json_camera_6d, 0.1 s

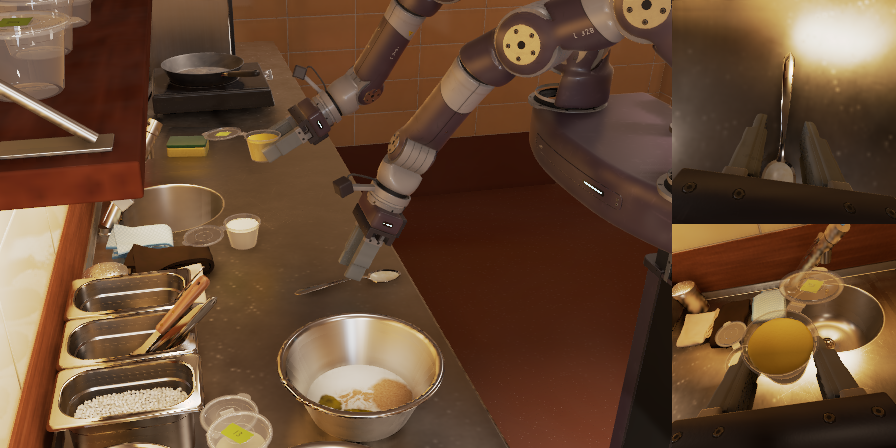R -133 -148 1434, -84 55 1, -27 -43 86, 57. L 27 70 1257, -43 84 33, -20 -45 87, 37. Camera 676, 0 -89 -46
{"right": {"position": [-0.133, -0.148, 1.434], "rotation": [-0.476, -0.717, -0.509, -0.273, -0.430, 0.861], "gripper": 0.057}, "left": {"position": [0.027, 0.070, 1.257], "rotation": [-0.881, -0.305, -0.362, -0.204, -0.445, 0.872], "gripper": 0.037}}

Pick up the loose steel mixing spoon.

{"right": {"position": [-0.133, -0.148, 1.434], "rotation": [-0.475, -0.718, -0.510, -0.274, -0.430, 0.860], "gripper": 0.051}, "left": {"position": [0.027, 0.082, 1.264], "rotation": [-0.866, -0.284, -0.411, -0.264, -0.439, 0.859], "gripper": 0.037}}
